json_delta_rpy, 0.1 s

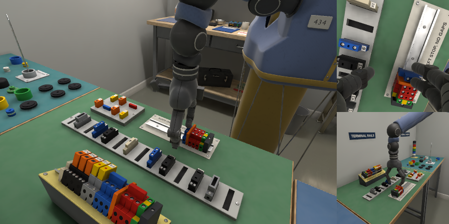R 561 -468 66, -4 2 -100, -99 9 4, 69, tips 0 -46 176, 15 45 178, -15 46 176. Camera 983 -429 418, -81 -15 -56, -21 98 5

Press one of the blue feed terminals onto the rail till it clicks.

{"arm": {"position": {"x": 0.7, "y": -2.3, "z": 15.8}, "grip": 0.47, "middle": {"middle_x": 0.0, "middle_y": 1.0, "middle_z": 0.4}}}
